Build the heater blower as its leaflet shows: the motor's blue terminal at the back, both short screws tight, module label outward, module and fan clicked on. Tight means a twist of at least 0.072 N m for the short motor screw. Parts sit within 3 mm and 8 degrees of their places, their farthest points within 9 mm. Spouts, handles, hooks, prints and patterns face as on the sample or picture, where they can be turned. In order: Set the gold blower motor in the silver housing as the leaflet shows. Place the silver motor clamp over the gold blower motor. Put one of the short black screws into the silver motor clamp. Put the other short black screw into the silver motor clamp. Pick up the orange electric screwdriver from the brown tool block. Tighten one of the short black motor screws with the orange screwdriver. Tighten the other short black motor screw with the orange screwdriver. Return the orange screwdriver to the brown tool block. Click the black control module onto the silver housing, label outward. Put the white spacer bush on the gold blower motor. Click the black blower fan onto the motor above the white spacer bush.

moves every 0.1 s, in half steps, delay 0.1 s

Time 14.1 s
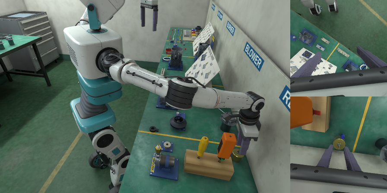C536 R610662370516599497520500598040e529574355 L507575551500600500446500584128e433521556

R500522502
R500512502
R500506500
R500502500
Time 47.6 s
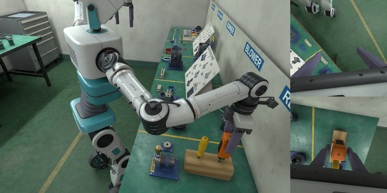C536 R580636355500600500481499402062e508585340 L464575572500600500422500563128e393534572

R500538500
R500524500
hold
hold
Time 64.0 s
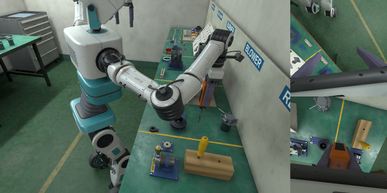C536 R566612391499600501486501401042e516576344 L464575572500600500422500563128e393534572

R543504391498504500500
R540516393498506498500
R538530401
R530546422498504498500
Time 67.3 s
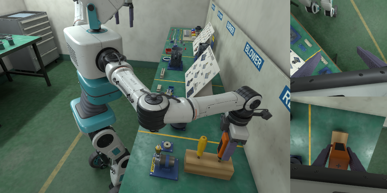C536 R580646354500600500480500402056e507578338 L464575572500600500422500563128e393534572

R500444500
R498418500
R500396502
R497386512
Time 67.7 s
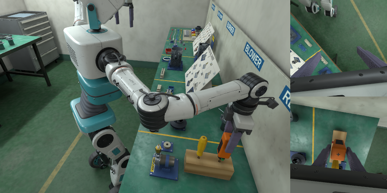C536 R580631355500600500481500402056e507577339 L464575572500600500422500563128e393534572

R484404545
R472430576
R474458570
R484480547
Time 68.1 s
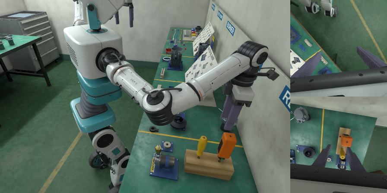C536 R576612365501600500481500402056e511576341 L464575572500600500422500563128e393534572

R489490533e506494504
R490490531e502486502 Le502506504
R488488531e502486504
R487486537e504486504 Le500502500
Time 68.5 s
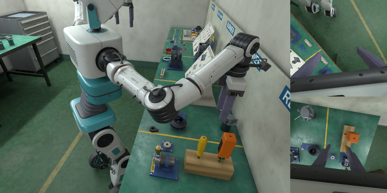C536 R574610372500600500480500402056e513575342 L464575572500600500422500563128e393534573

R489486535e506488506
R489488533e506488504 Le500498498
R490488531e504486504 Le502500498
R487488533e504482506
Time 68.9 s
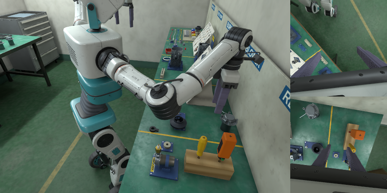C536 R571607379500600500480500402056e514572343 L464575572500600500422500563128e393534573

R487484537e504472506
R489486537e496456504
R489484539e492442505
R485482543e487436507
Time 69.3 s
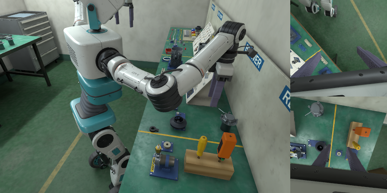C536 R569604387500600499481499402056e514566344 L464575572500600500422500563128e394534572

R487486537e489444509
R492492525e491462507
R497496512e496482504
R498500504e498496500
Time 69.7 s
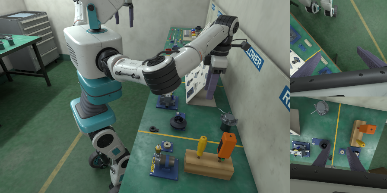C536 R566601394500600500481500402056e512554346 L464575572500600500422500563128e393534572

R500500500
hold
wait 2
B500500502
B500500509
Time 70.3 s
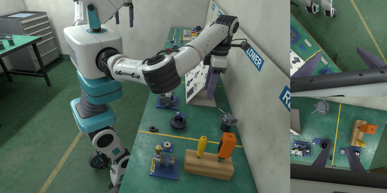C536 R566601394500600500481500402056e512553346 L464575572500600500422500563128e393534572

B500500520
R500500502 B500500532
L498500502 B500500542
R500500502 B500500552
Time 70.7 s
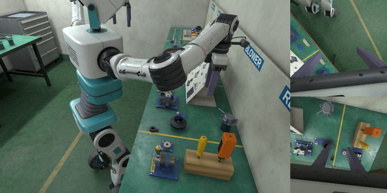C536 R569602402500600500486500401056e518553351 L457575574500600500419500559128e387534570

R500500502 B500500561
L498500500 B500500567
B500500572
B500500576
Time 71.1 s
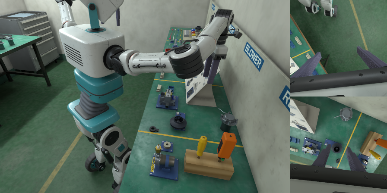C536 R576602428500600500504500400056e534553368 L434575577500600500410500543128e366534561

R501500503 B500500578
B500500577
R500500500 B500500575
B500500571
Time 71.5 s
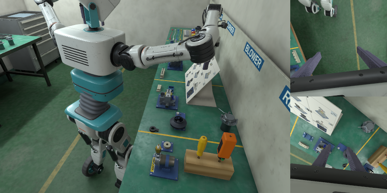C536 R577602463500600500527500404056e550552396 L405575575500600500402500521128e342535544

B500500565
B500500557
B500500549
R501500499 B500500539
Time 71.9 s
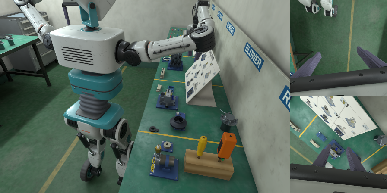C536 R572602493500600500546500411056e559552421 L381575568500600500400500501128e325535525

L501500501 B500500528
R501500499 B500500517
R503500497 L503500500 B501500506
B506500500
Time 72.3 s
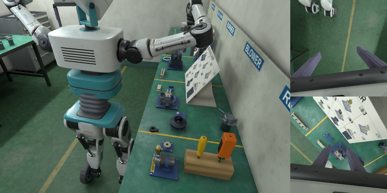C536 R568601505500600500554500416056e561553433 L370575563500600500400500492128e319534515

R500500500 B515500499
B526500500
B536500501
B544500501
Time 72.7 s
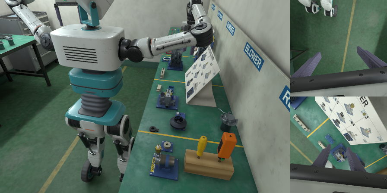C536 R569601510500600500554500416056e563553438 L372575569500600500400500492128e321534521

B551500501
B557500500
B562500500
B565500501
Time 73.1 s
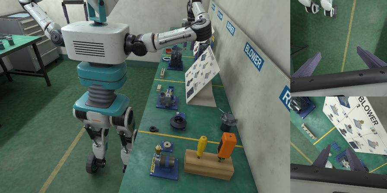C536 R574601532500600500554500416056e568553460 L377575590500600500400500492128e326534542

L501500501 B567500501
B568500500
B567500500
B565500501
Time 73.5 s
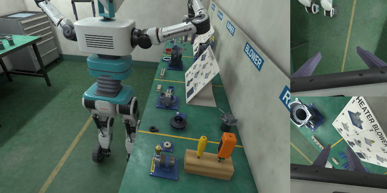C536 R581601561500600500554500416056e575553488 L384575618500600500400500492128e333534570

B561500501
B555500500
B548500500
B541500501
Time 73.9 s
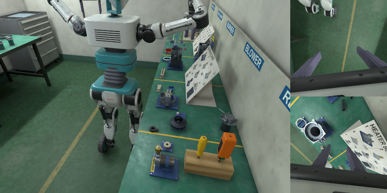C536 R587602587500600500554500416056e581553515 L390575645500600500400500492128e339534596

B533500501
B524500500
B514500500
B505500499
